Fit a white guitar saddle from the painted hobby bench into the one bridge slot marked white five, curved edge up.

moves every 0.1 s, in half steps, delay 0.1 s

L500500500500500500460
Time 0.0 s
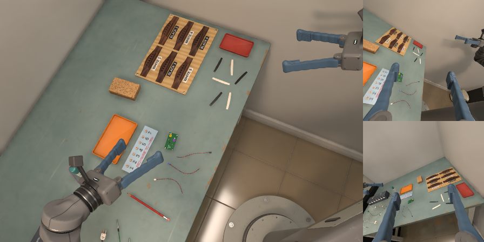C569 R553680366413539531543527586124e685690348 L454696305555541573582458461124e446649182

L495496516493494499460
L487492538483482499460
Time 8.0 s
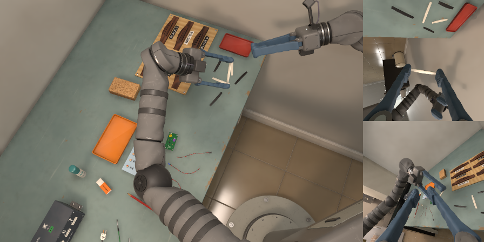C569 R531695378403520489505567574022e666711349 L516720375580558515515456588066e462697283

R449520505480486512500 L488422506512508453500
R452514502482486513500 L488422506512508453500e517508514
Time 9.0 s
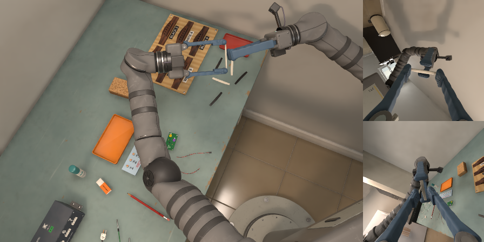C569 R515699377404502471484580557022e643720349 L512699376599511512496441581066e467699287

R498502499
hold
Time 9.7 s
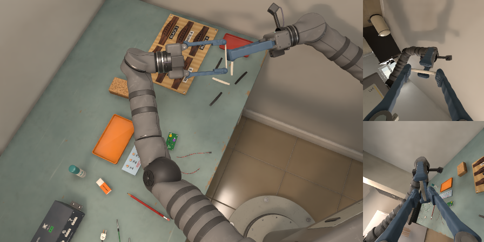C569 R514699376404502471484580557022e642720349 L512699376599510512496441581066e467699287

hold
R494498498500500500500
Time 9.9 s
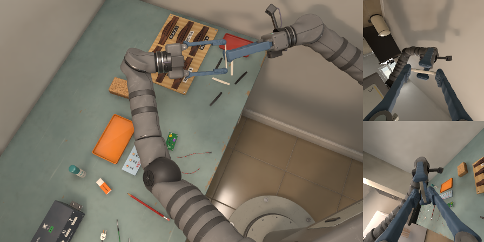C569 R513699376404502471485580557022e641720349 L512699376599510512496441581066e467699287

hold
hold
hold
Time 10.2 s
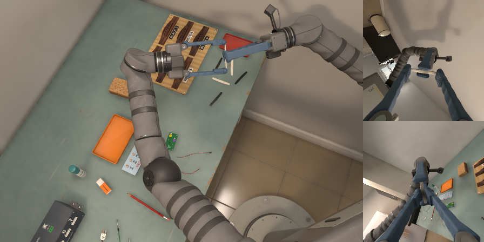C569 R512699376404502472485580557007e641720349 L512699376599510512496441581066e467699287

hold
L503500500500500500516
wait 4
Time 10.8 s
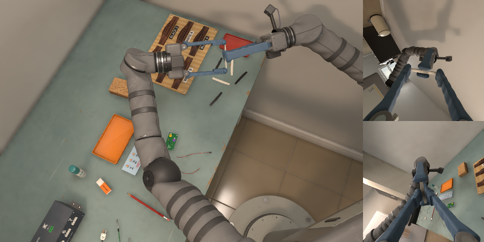C569 R512699376404502472485580557007e641720349 L512699376599510512496441581066e467699287

hold
R502502501501504493500 L499502502499496507500
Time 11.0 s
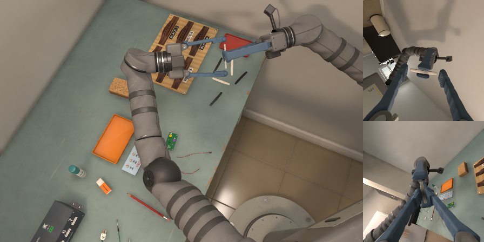C569 R512699375404502472485580557007e641720349 L512699376599510512496441581082e467699287

R502502501501512483500 L499502502499488517500
R502502501503520471500 L499502502499480527500
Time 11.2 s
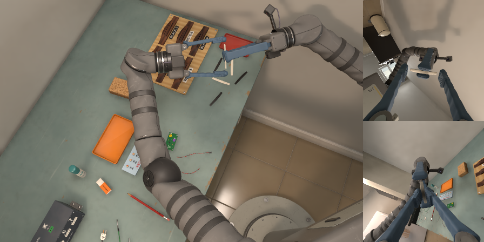C569 R512699375404503472485581557007e641720349 L512699376599511513496441581082e467699287

R500500500502524466500 L497502500498474534500
R502500501502528463500 L497500500498472537500
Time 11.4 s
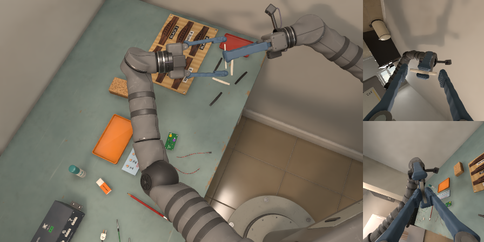C569 R512699376403509476494581558007e643717350 L512699376597518517497441581082e465700284

R502500501502528463500 L497500500498472537500
R502500501502528463500 L497500500498472537500
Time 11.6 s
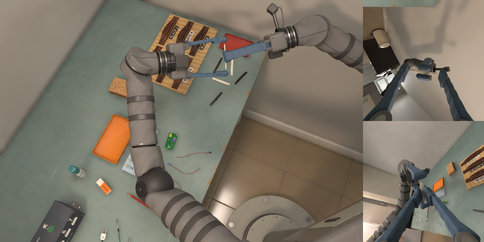C569 R511699376403520483506581559007e647712353 L512699376593528524497442581082e462701280

R502500501502528463500 L497500500498472537500
R503500503502528463500 L497500500498472537500
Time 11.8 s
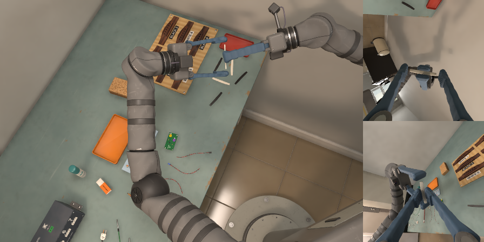C569 R512699376405529491519579558007e649707356 L512699376588537531496442581082e459701277

R503500503502528463500 L497500500498472537500
R502500504502528463500 L497500500498474537500
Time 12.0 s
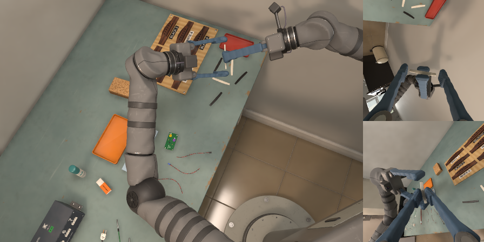C569 R512700376408539498531576557007e649701359 L512699376581546537496442581082e457700274

R503500503502528463500 L497498500500474538500
R503500503501528460500 L496498499500474538500e484472495
